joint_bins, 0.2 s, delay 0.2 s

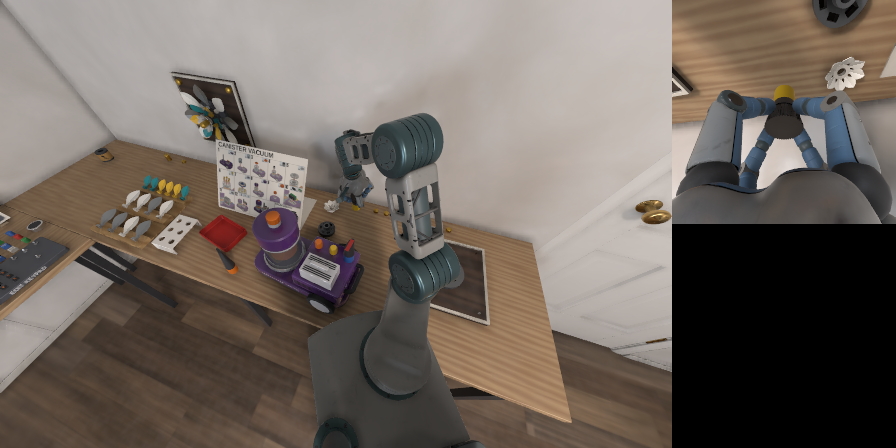R joints 33 -49 25 107 20 38 0, 624 -68 141, 21 -22 -95, 98 7 20, 38, tips 0 -28 157, 29 0 157, 0 29 157, -29 0 157. Torso joints 580. Base. Head -12 52. Camera 14 147 786, 60 -13 -79, -21 -98 0

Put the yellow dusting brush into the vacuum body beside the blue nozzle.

115 128 112 130 140 158 176 38 128 128 128 128 128 128 128 128 128 128 128 128 128 128 128 128 128 128
